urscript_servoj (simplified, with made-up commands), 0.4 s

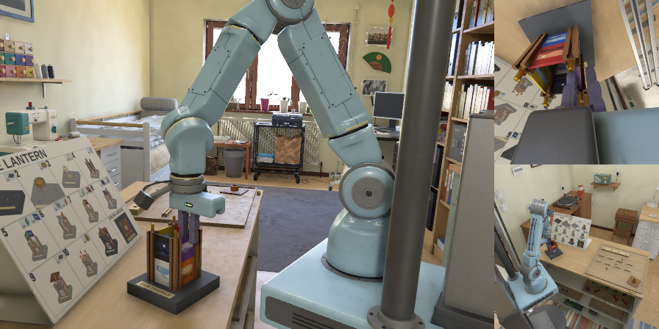R joints -19 24 34 129 -35 38 151, 318 272 126, 0 0 -100, -100 -2 0, 13. Torso joints 564. Base. Camera -179 821 413, 54 -82 -19, -83 -56 4
servoj([-0.3305, 0.4253, 0.5885, 2.2551, -0.6128, 0.6672, 2.6350])
rq_move(209)
set_torso([0.564])
set_base([0.000, 0.000, 0.0000])

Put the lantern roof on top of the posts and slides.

servoj([-0.2596, 0.3664, 0.6515, 2.2278, -0.5673, 0.7615, 2.5307])
rq_move(92)
